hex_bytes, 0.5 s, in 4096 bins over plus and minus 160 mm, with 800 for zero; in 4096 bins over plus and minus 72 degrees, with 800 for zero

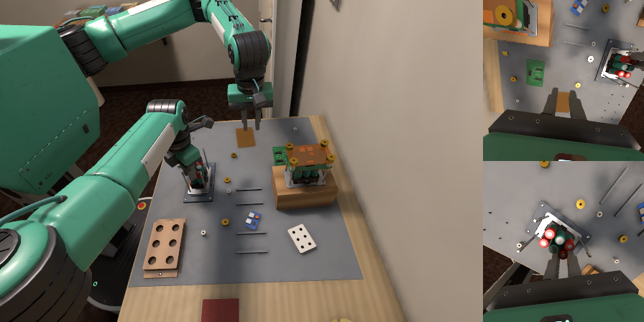R -184 514 411, 0 100 0, 71 0 -70, 17. L 1 423 505, -1 100 0, -100 -1 -2, 23. Base. Camera 592, -5 75 66, 100 7 0

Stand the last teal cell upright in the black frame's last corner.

7F3807849800800800FFF800800800800800800CA9800800800
